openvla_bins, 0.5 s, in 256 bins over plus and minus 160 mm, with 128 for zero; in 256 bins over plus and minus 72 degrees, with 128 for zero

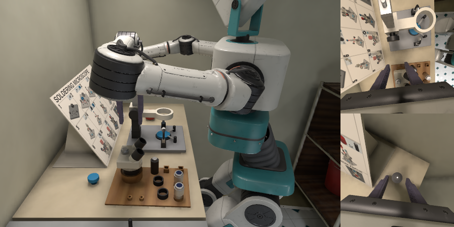R -305 -63 1235, -37 89 27, -37 -41 83, 61. L -136 22 791, -3 90 43, 100 2 4, 53. Base. Camera 535, 3 -90 -43

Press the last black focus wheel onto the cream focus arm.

119 149 134 127 128 129 122 128 128 128 128 128 128 106 128 128 128
